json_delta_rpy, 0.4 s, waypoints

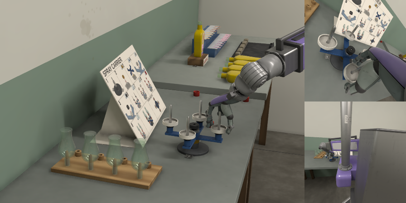R 438 399 98, 0 0 -100, 87 -50 0, 63, tips 15 6 122, 24 84 123, 6 85 123, -7 29 67, -17 31 60. Base. Camera 207 1932 720, 27 -90 -33, -96 -30 2

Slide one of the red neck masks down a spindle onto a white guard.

{"arm": {"position": {"x": 1.1, "y": -1.9, "z": 65.3}, "thumb": {"thumb_x": -0.1, "thumb_y": 2.3, "thumb_z": 0.1}, "index": {"index_x": -0.4, "index_y": 2.2, "index_z": 0.0}, "middle": {"middle_x": 0.0, "middle_y": 1.2, "middle_z": -0.1}, "ring": {"ring_x": -0.9, "ring_y": 2.0, "ring_z": 9.9}, "little": {"little_x": -0.5, "little_y": 1.2, "little_z": 10.3}}}
